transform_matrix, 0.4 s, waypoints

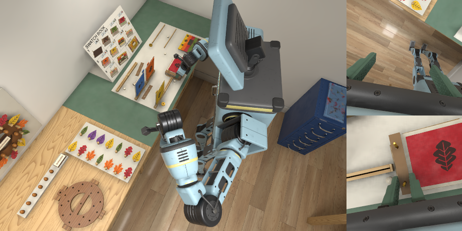R 310 -319 846, 32 -9 -94, -27 -96 0, 21. L 283 320 1229, 0 0 -100, 0 -100 0, 110. Base. Camera 260 647 2120, 2 -46 -89, -98 -16 6
right matrix: 0.909 -0.271 0.317 0.310 -0.255 -0.963 -0.090 -0.319 0.329 0.001 -0.944 0.846; gripper: 0.021
left matrix: 1.000 0.000 -0.004 0.283 0.000 -1.000 -0.002 0.320 -0.004 0.002 -1.000 1.229; gripper: 0.110
base: 0.000 0.000 0.000

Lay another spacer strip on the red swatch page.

right matrix: 0.909 -0.271 0.317 0.310 -0.256 -0.963 -0.091 -0.319 0.330 0.001 -0.944 0.846; gripper: 0.036
left matrix: 1.000 0.000 -0.004 0.282 0.000 -1.000 -0.002 0.320 -0.004 0.002 -1.000 1.228
